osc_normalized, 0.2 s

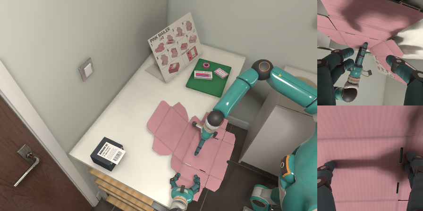R 522 -67 817, 13 -1 -99, 2 -100 1, 126, tips 0 -75 145, 12 74 147, -12 74 146. L 511 171 871, 13 -87 -48, 97 20 -11, 59, tips 0 38 146, 12 -37 146, -12 -38 147. Base. Camera 452 571 1880, 28 -55 -78, -89 -45 0

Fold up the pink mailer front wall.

[0.078, 0.000, 0.001, -0.005, -0.006, -0.016, -1.00, 0.000, 0.000, 0.000, 0.000, 0.000, 0.000, 0.000, 0.000, 0.000, 0.000, 0.000, 0.000, 0.000, 0.000, 0.000, 0.06, 0.000, 0.000, 0.000, 0.000, 0.000, 0.000, 0.000, 0.000, 0.000, -0.081, -0.011, 0.003]
